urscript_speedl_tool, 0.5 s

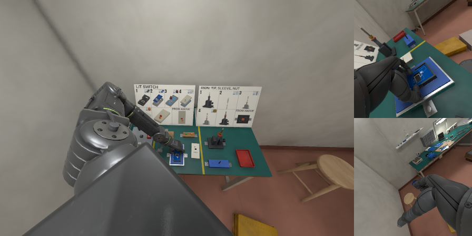R 535 85 -36, 53 37 76, 73 25 -64, 81, tips 13 -10 103, 18 89 104, 3 90 105, -11 90 102, -24 88 86. L -1 720 294, 0 99 -15, -100 1 2, 19, tips 14 -17 90, 14 -60 91, 5 -38 53, -8 -36 47, -18 -35 43. Base. Head 45 51. Camera 748, 0 78 63, 100 0 0

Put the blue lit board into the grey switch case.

speedl(in_tool([0.000, 0.000, 0.000, 0.00, 0.00, 0.00]), a=5) # right
rq_move(0) # right
set_thumb([0.000, 0.000, 0.000]) # right
set_index([0.000, 0.000, 0.000]) # right
set_middle([0.000, 0.000, 0.000]) # right
set_ring([0.000, 0.000, 0.000]) # right
set_little([0.000, 0.000, 0.000]) # right
speedl(in_tool([0.000, 0.000, 0.000, 0.00, 0.00, 0.00]), a=5) # left
rq_move(174) # left
set_thumb([-0.004, 0.021, 0.005]) # left
set_index([-0.003, -0.026, 0.003]) # left
set_middle([0.000, -0.001, 0.009]) # left
set_ring([0.000, 0.004, 0.014]) # left
set_little([0.001, 0.004, 0.010]) # left
set_base([0.000, 0.000, 0.000])
set_head([0.00, 0.00])
